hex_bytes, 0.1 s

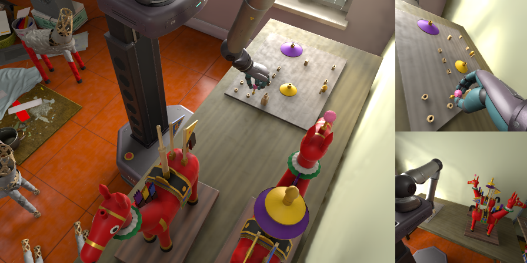R 226 926 881, 0 100 0, 99 0 12, 15, tips 15 33 124, 24 64 125, 6 62 125, -10 41 60, -21 41 54. Base. Camera 1672, 0 81 58, 100 0 0

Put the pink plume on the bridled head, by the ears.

7CF7F575080280E80EFE6800800800800800800800800800800800800800800800800800800
